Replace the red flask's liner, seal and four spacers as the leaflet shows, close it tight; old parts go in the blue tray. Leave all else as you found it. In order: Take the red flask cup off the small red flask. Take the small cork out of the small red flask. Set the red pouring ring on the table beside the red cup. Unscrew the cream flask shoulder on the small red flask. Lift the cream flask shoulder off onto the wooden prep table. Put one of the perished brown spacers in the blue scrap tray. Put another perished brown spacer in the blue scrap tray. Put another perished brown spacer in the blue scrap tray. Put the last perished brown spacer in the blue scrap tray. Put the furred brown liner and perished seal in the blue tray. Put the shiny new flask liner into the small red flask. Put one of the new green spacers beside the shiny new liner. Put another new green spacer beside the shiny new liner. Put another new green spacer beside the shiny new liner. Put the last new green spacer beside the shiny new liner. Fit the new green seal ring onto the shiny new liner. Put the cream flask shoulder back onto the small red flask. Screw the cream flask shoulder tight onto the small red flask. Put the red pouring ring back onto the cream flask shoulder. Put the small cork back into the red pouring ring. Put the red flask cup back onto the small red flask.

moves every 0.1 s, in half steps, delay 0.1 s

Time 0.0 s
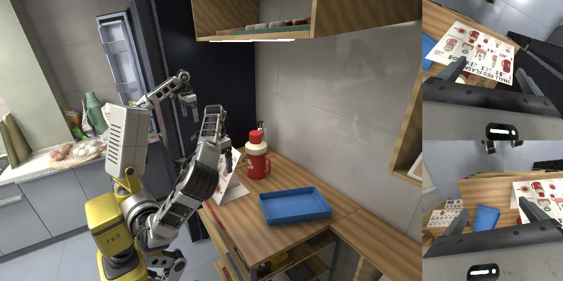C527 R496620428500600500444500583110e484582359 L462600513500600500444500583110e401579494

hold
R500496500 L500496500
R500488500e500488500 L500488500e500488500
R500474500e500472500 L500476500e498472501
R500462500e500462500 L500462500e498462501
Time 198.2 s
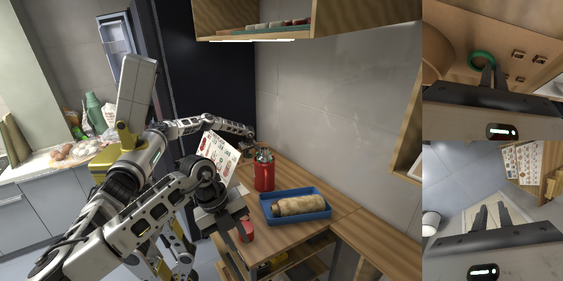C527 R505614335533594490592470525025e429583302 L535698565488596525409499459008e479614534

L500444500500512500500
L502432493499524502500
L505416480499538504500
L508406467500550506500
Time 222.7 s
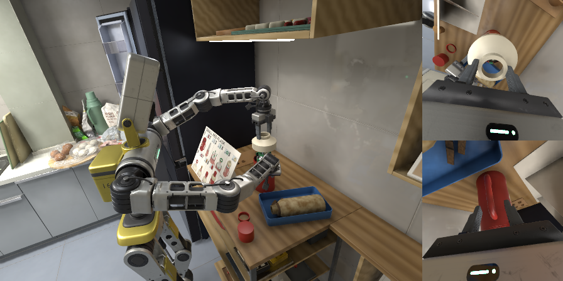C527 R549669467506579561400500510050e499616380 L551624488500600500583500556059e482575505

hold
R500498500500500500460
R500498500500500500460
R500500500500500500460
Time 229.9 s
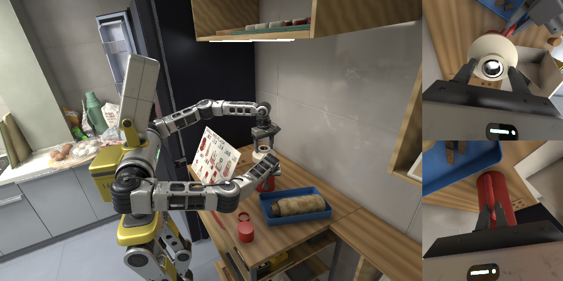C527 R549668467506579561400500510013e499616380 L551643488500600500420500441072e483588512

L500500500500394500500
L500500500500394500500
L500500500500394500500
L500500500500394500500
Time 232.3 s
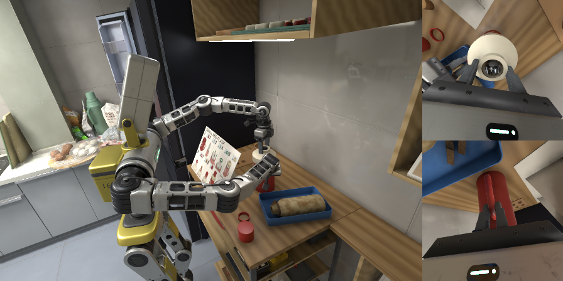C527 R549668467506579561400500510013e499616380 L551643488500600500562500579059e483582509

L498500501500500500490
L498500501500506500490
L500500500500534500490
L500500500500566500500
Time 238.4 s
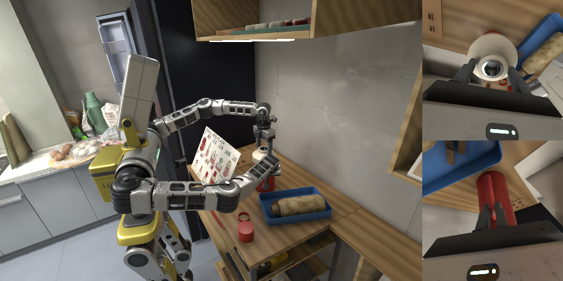C527 R549668467506579561400500510013e499616380 L551644488500600500564500423072e483586511

L500500500500394500500e500488494
L500500500500394500500
L500498500500394500500
L498500501500394500500
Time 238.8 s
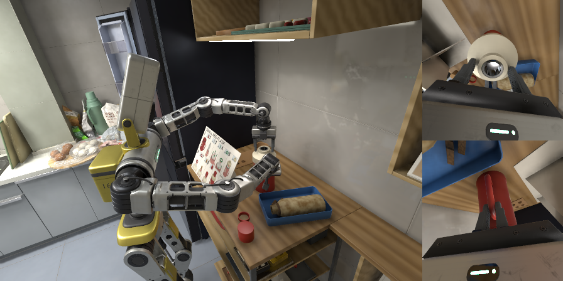C527 R549668467506579561400500510013e499616380 L551644488500600500600500493072e483584510

L500500500500394500500
L501500502500398500500
L500500500500416500500
L500500500498442501500
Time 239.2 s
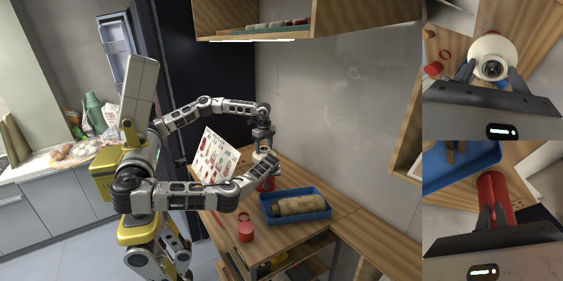C527 R549668467506579561400500510013e499616380 L551644488500600500572500570072e483583510

L500500500500470500500
hold
L499500498500500500500
hold
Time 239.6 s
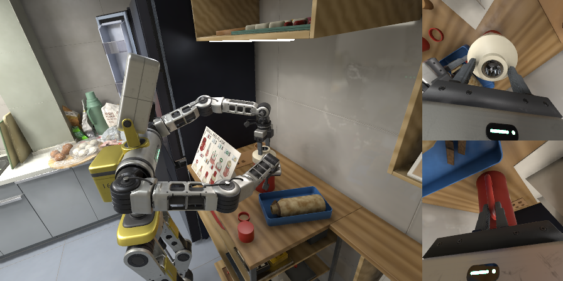C527 R549668467506579561400500510013e499616380 L551644488500600500561500579072e483583509

L500500500500500500460
L500500500500500500460
L500500500500500500460
L500500500500500500490
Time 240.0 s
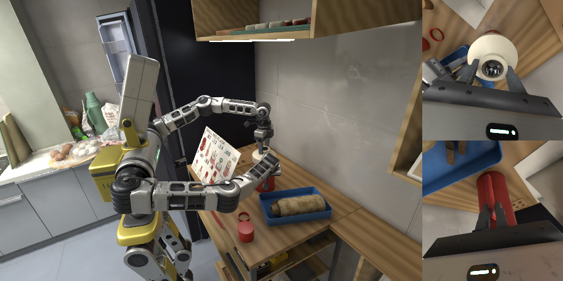C527 R549668467506579561400500510013e499616380 L551644488500600500561500579059e483583509

L500500500500506500490
R500500500500500500500 L500500500500534500490
L500500500500568500500
L500500500500592500500
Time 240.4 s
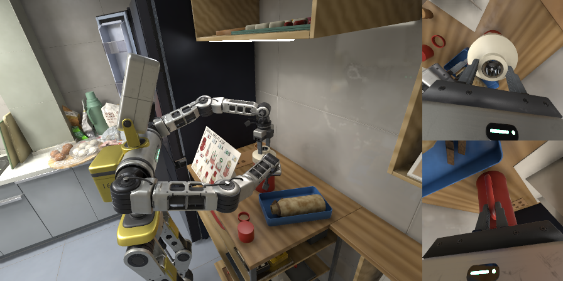C527 R549668467506579561400500510013e499616380 L551644488500600500580500560059e483583510

L500500500500606500500
L500500500500614500500
L500500500500614500500
L500500500500614500500
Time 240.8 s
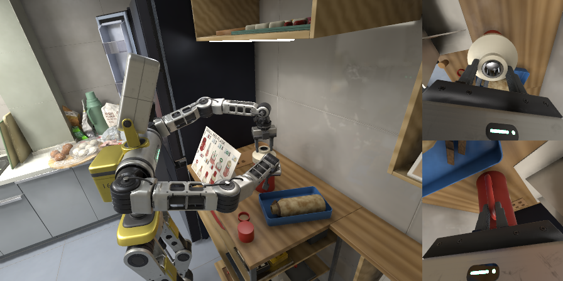C527 R549668467506579561400500510013e499616380 L551644488500600500598500480059e483585510

L500500500500614500500
L500500500500614500500e498500501
L500500500500616500500
L500500500500616500500
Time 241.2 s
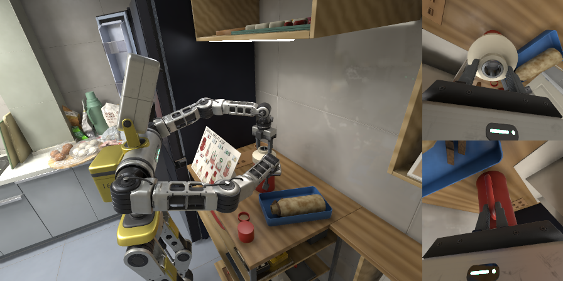C527 R549668467506579561400500510013e499616380 L551644488500600500547500412059e483586511

L500500500499614498500
L500500500499614498500
L500500500500614500500
L500500500500614500500
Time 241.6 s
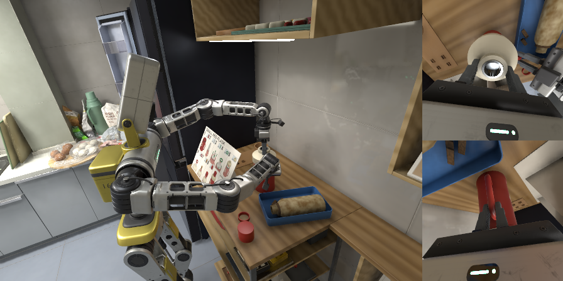C527 R549668467506579561400500510013e499616380 L551645488500600500453500412059e483588511

L500500500500616500500
L500500500500616500500
L500500500500614500500
L500500500500614500500
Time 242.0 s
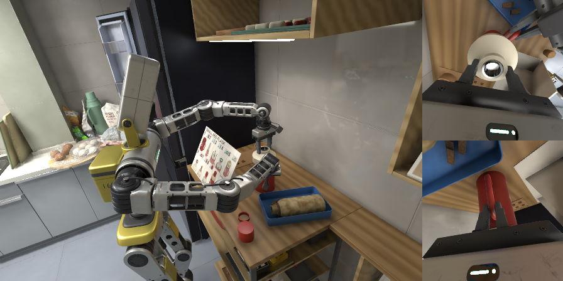C527 R549668467506579561400500510013e499616380 L551645488500600500405500470059e483590512

L500500500500614500500
L500500500500614500500
L500500500500614500500e498496501
L500500500500614500500
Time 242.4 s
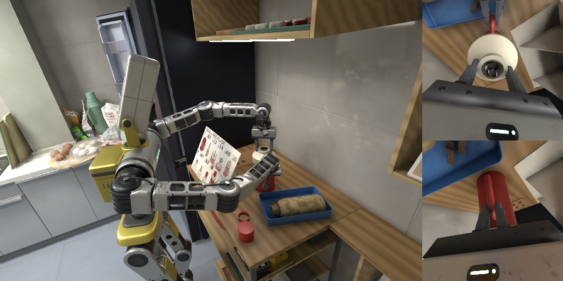C527 R549668467506579561400500510013e499616380 L551645488500600500415500553059e483590512

L500500500500616500500
L500500500500616500500
L500500500500610500500
L500500500500586500500
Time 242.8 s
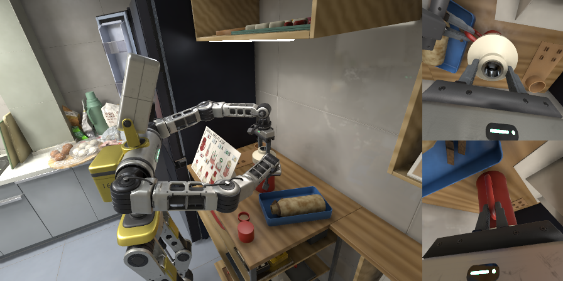C527 R549668467506579561400500510013e499616380 L551645488500600500486500599059e483591512

L500500500500558500500
L500500500500532500500
hold
hold
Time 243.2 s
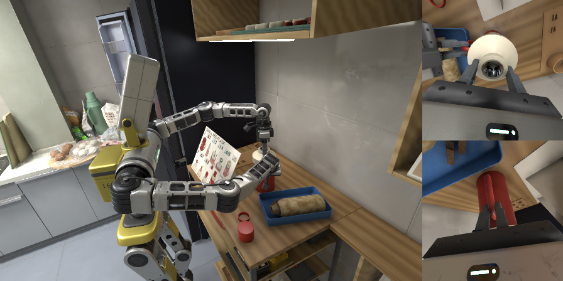C527 R549668467506579561400500510013e499616380 L551645488500600500514500599059e483591512

L500500500500500500513
hold
hold
hold
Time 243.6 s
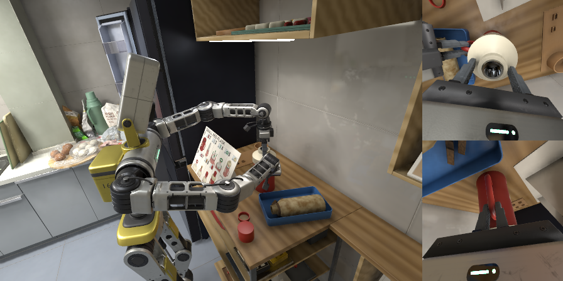C527 R549668467506579561400500510013e499616380 L551645488500600500514500599072e483591512

L500500500500494500500
L500500500500468500500
L500500500500436500500
L500500500500414500500
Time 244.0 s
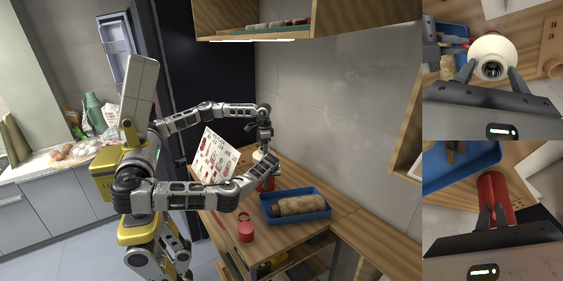C527 R549668467506579561400500510013e499616380 L551645488500600500489500599072e483591512

L500500500500400500500
L500500500500394500500
L499500498500392500500
L500500500500392500500e498490499
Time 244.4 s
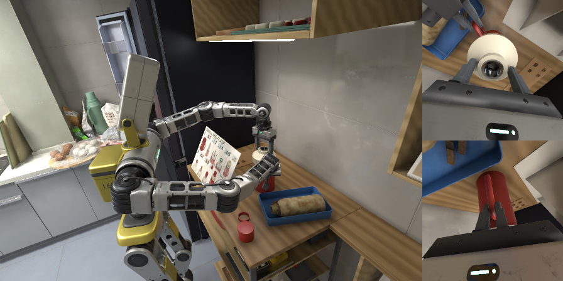C527 R549668467506579561400500510013e499616380 L551645488500600500422500562072e483591512

L500500500500394500500
L500500500499394498500
L500500500499392498500
L500500500498392501500
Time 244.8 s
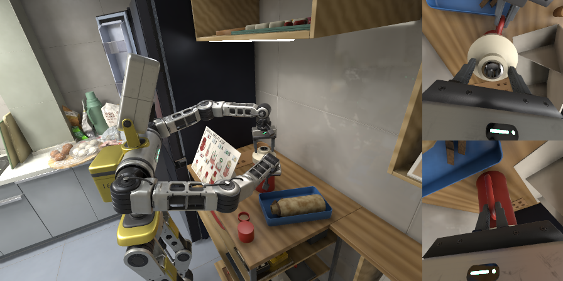C527 R549668467506579561400500510013e499616380 L551645488501600500401501486072e483589512

L500500500498396501500
L500500500500416500500
L498500501500442500500
L500500500500470500500
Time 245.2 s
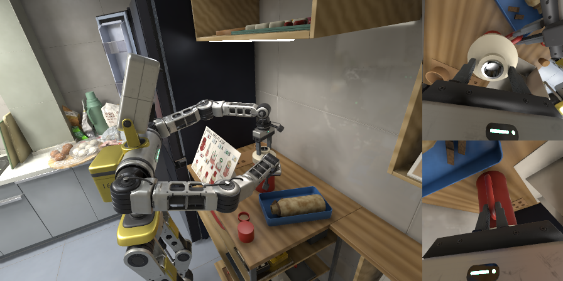C527 R549668467506579561400500510013e499616380 L551645488500600500429500430072e483589512

hold
hold
hold
L500500500500500500460
L500500500500500500460
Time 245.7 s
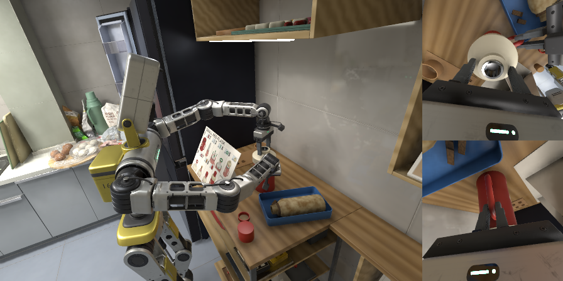C527 R549668467506579561400500510013e499616380 L551645488500600500432500427072e483589512

L500500500500500500460
L500500500500500500490
L500502500500500500490
L500502500500500500490
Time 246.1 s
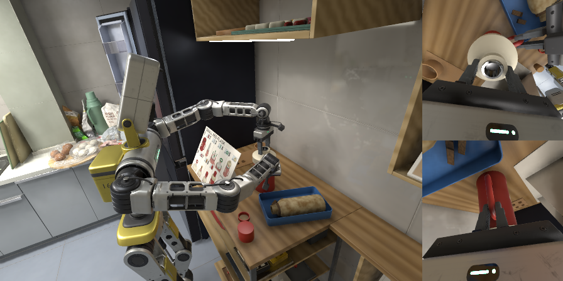C527 R549668467506579561400500510013e499616380 L551645488500600500432500427059e483589512

L500502500500518500500
L500502500500548500500
L500502500500576500500
L500502500500594500500
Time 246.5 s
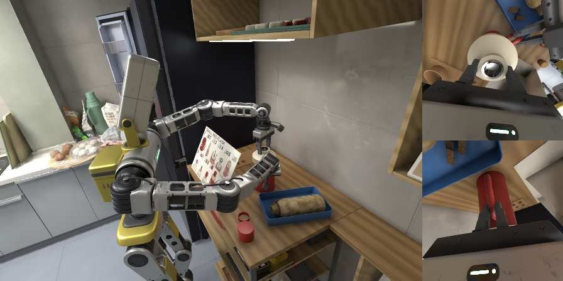C527 R549668467506579561400500510013e499616380 L551645488500600500416500446059e483589512

L500502500502604499500
L500502500502608499500
L500502500500608500500
L500502500500606500500e498498501
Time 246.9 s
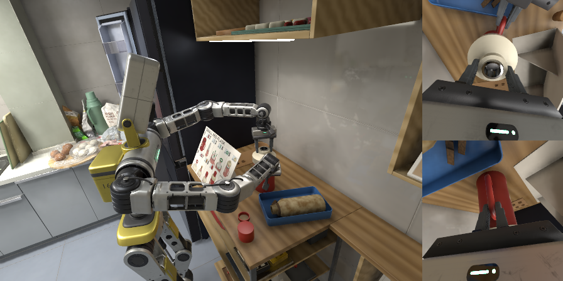C527 R549668467506579561400500510013e499616380 L551645488500600500402500522059e483591512

L500502500500598500500
L500502500500582500500
L500502500499566498500
L500502500499556498500
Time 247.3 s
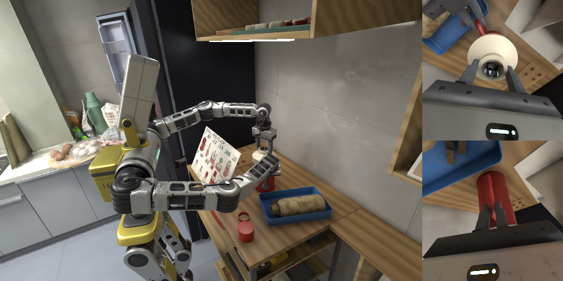C527 R549668467506579561400500510013e499616380 L551645488500600500442500582059e483591512

L500502500500548500500
L500500500500540500500
L500500500500528500500
hold
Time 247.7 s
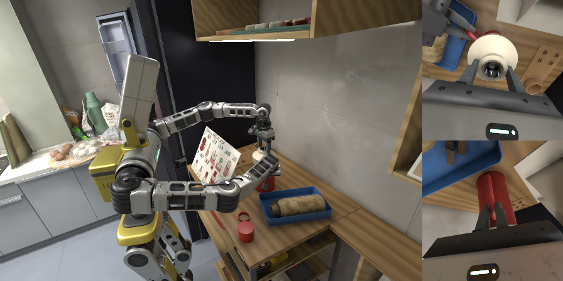C527 R549668467506579561401500510013e499616380 L551645488500600500466500594058e483591512

hold
hold
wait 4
L499500498500506500519
hold
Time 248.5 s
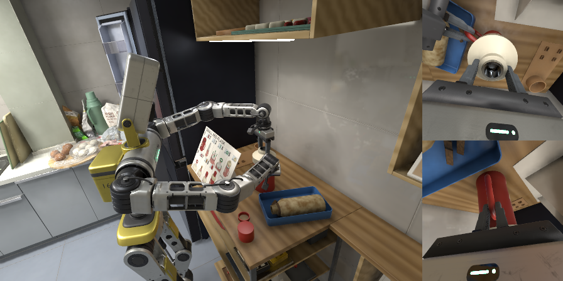C527 R549668467506579561401499511013e499616380 L551645488500600500467500594058e483591512

hold
hold
hold
hold
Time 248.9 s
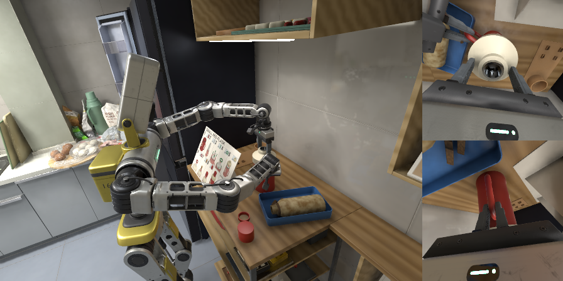C527 R549668467505579561400499510013e499616380 L551645488500600500469500595077e483591512

hold
L500482500
L500462500499500498500
L499446496499504496500
L493438489499508496500
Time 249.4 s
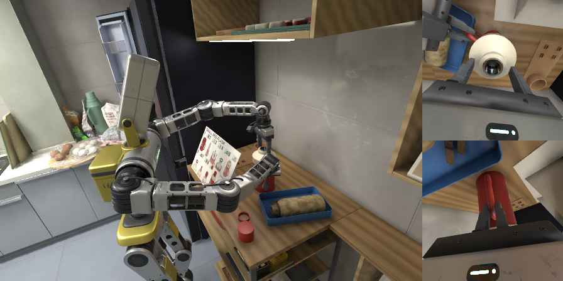C527 R549668467505579561400499510013e499616380 L551638487501600500471501596077e483588512

L478430473495516491500
L463428454494524487500
L446446438494528485500
L437470428495530483500
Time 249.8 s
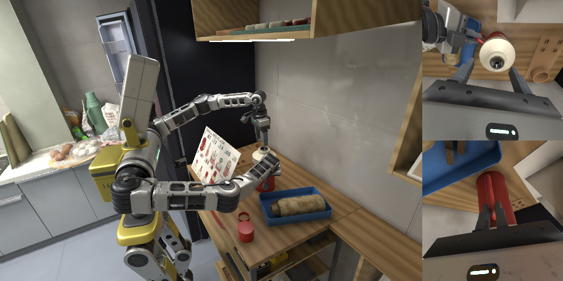C527 R549668467506579561400500510013e499616380 L545625480509600496484505599077e478581519

L435500426495532483500e474488536
L435526426495530483500
L440548431498526484500
L448562435498524486500
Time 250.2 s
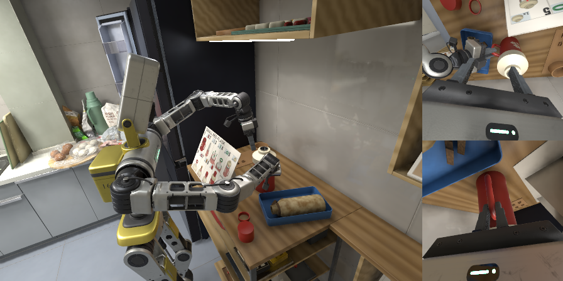C527 R549668467506579561400500510013e499616380 L531626464521597490508508599077e474580525

L453572440498522486500
L458580445500520485500
L466586449501520487500
L471590454499518490500
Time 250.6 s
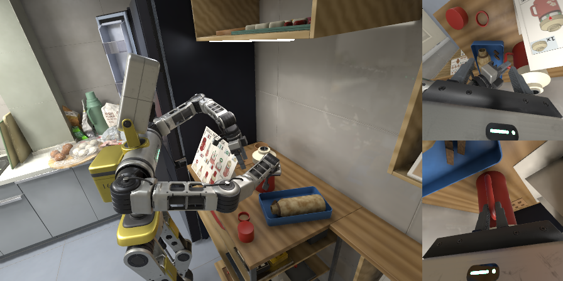C527 R549668467506579561400500510013e499616380 L521643451530594486525506597077e476587524

L476592457499516490500
L481594460501514489500
L486598462501512489500
L491598465500512492500
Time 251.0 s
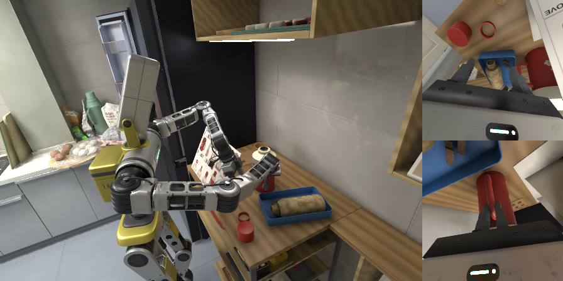C527 R549668467506579561400500510013e499616380 L516664442536592483537503593077e481597519

Re500500500 L496596468500512492500e516552467
L499590473500510492500
L501572481
L504548491
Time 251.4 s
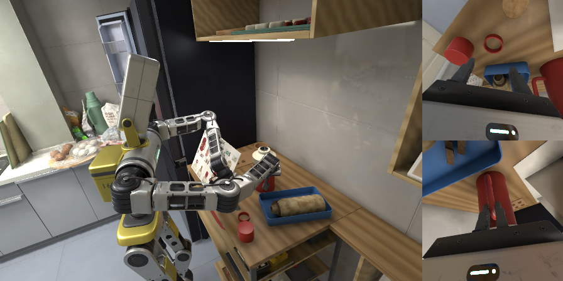C527 R549668467506579561400500510013e499616380 L515684435539590480544501590077e484609512

L503524497
hold
hold
hold
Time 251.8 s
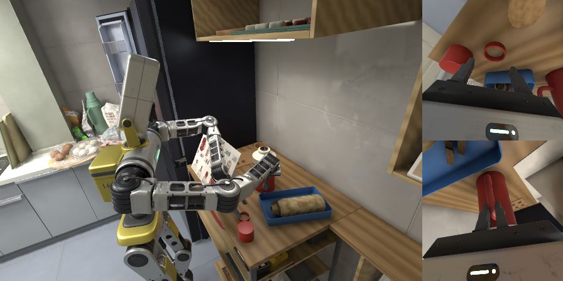C527 R549668467506579561400500510013e499616380 L515689434539590480544501590077e484611511

L502498499502500499500
L502502499
L504518499
L506534498
L507540496
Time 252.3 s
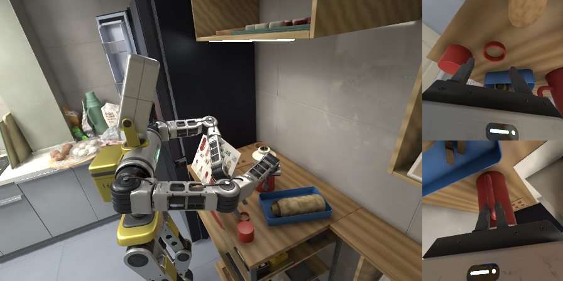C527 R549668467506579561400500510013e499616380 L516691434540590481544500590077e484613509

L507540496
L505532497
L504522499
L502510499
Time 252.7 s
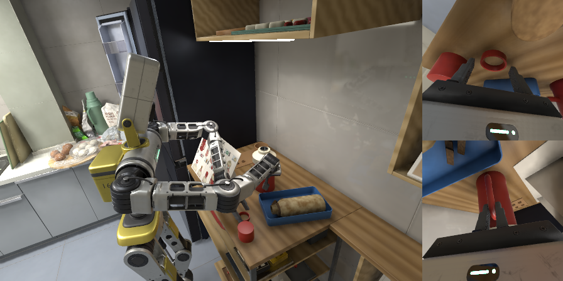C527 R549668467506579561400500510013e499616380 L517699434540590481544500590077e484617507

hold
L500500500
L500500500500500500460
L500500500500500500460
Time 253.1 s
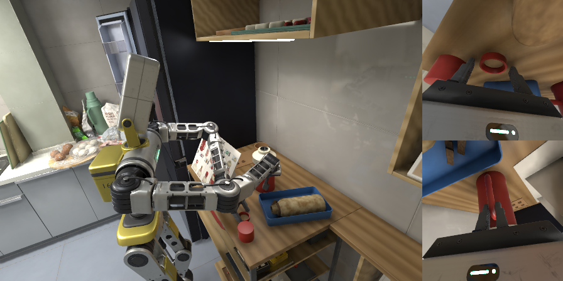C527 R549668467506579561400500510013e499616380 L518700434540590481544500590062e484618507

L500500500500500500460
L500500500500500500490
L500500500500500500490
L500500500500500500490
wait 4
L500482500
L500460500
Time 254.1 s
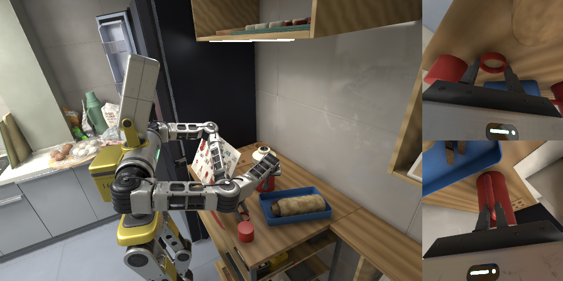C527 R549668467506579561400500510013e499616380 L517700434540590481544500590054e484617508

L500440500
L501426502
L503410503
L505400505
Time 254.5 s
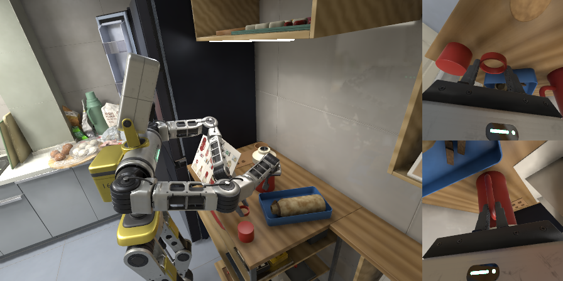C527 R549668467506579561400500510013e499616380 L518685434540590481544500590054e485607511

L506396507
L506396509
L510396514
L513396517
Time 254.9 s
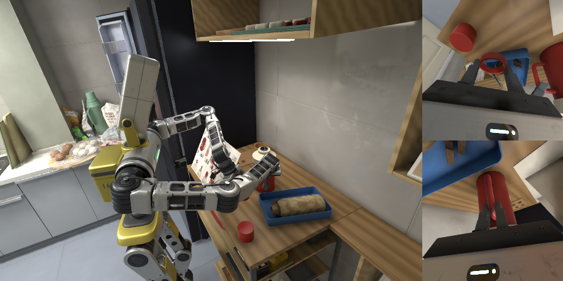C527 R549668467506579561400500510013e499616380 L519662436540590481544500590054e482593515

L514398521500494500500
L517400526500490500500
L523402533500486500500
L527406538500482500500e478452512
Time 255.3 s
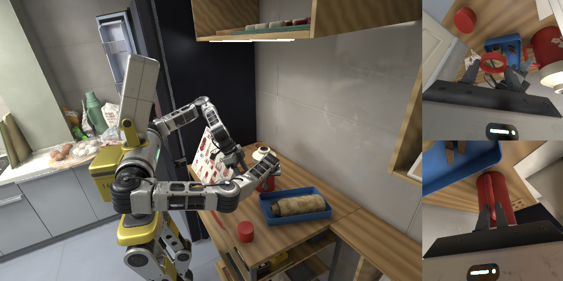C527 R549668467506579561400500510013e499616380 L522639441541590483539500592054e478582520

L533412547500476500500
L540420558500470500500
L548436572500464500500
L553456581500458500500
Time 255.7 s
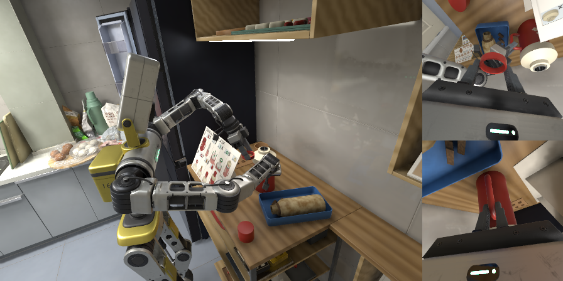C527 R549668467506579561400500510013e499616380 L530620453543590491520500598054e474575522

L557480588500454500500
L557504590502452499500
L557528588502452499500
L553544583500450500500
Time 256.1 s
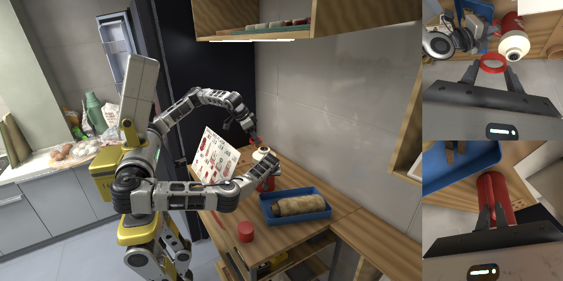C527 R549668467506579561400500510013e499616380 L543618472543590506485500599054e473576524

L547558574500450500500
L537564561502454499500
L523558539501464498500
L511544520499476498500
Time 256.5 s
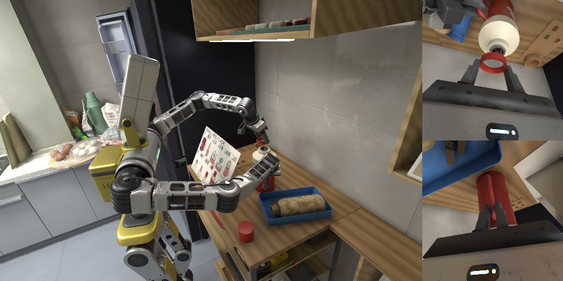C527 R549668467506579561400500510013e499616380 L552630487538590522451500587054e476581522

L503524505500488500500
hold
hold
hold
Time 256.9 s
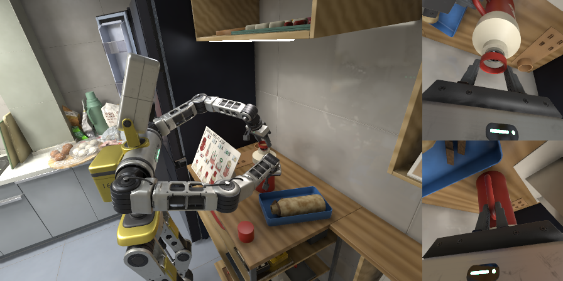C527 R549668467506579561400500510013e499616380 L553635489536590525444500583054e477583521

L500512500
L500522500e500502500
L500524500
L500516500
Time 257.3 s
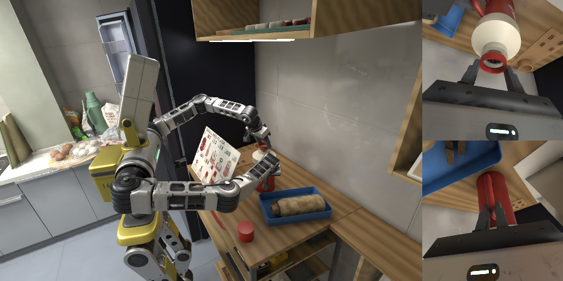C527 R549668467506579561400500510013e499616380 L553638489536590525444500583054e477583521

L500510500
L500504500
hold
hold
L500508500
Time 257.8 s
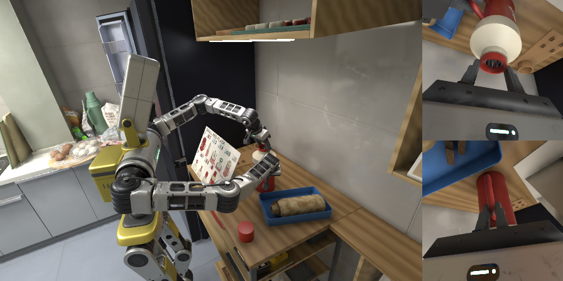C527 R549668467506579561400500510013e499616380 L553640489536590525444500583054e478584521

L500516500
L500524500
L500530500
L500532500
